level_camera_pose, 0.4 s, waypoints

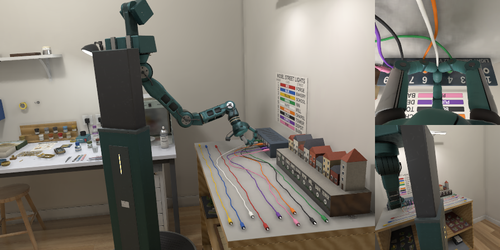R 339 531 1660, 63 78 5, 32 -32 89, 1, tips 0 -9 137, 9 5 136, -5 3 134. Base. Camera 572, -2 24 97, 100 7 0
R585633665563578505532468589001t500500500i500500500m500500500 B500500500

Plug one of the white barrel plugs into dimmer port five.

R588633665563578505532468589000t500508495i491495493m506497496
